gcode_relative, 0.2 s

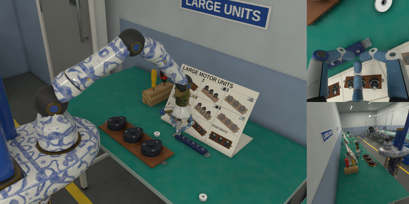R 576 -141 42, -1 1 -100, 87 49 0, 12, tips 0 -16 131, 12 7 130, -11 6 131. Base. Camera -292 -869 871, 59 62 -51, 73 -69 1

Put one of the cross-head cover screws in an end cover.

G91 G1 X-0.6 Y0.5 Z-10.4 A0.0 B0.0 C0.0 S18.1
